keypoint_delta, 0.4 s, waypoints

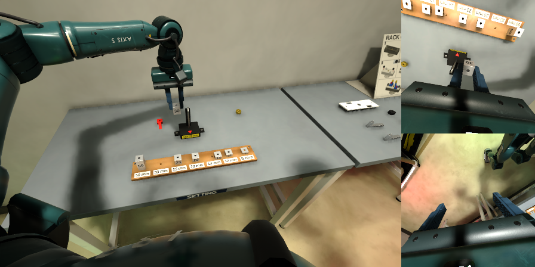R 489 139 -128, 0 100 0, -95 0 30, 110. L -80 325 466, 1 100 0, -98 1 -18, 23. Base. Head 18 44. Camera 501, 0 70 71, 100 0 0

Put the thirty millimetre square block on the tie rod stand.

R500500500 L533457568524499507479499498 E499500
